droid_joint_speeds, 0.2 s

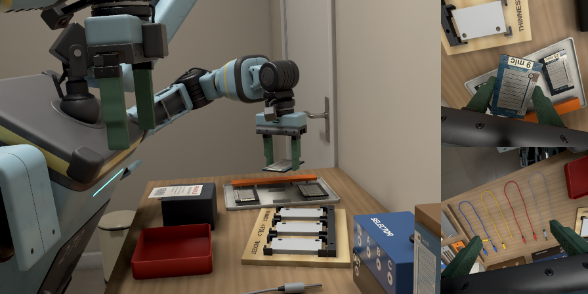R joints 36 134 38 111 147 -102 42, 319 -291 302, 0 0 -100, 0 100 0, 110. L joints 151 54 -104 103 108 -95 107, 501 296 103, 0 0 -100, -86 51 0, 58. Torso joints 323. Base. Camera 470 -818 385, -10 97 -20, 99 9 -7

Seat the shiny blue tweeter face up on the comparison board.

[0.00, 0.00, 0.00, 0.00, 0.00, 0.00, 0.00, 0.00, -0.12, -0.27, 0.18, -0.11, 0.02, -0.03, -0.84, 0.51, 0.000, 0.000, 0.000, 0.00]
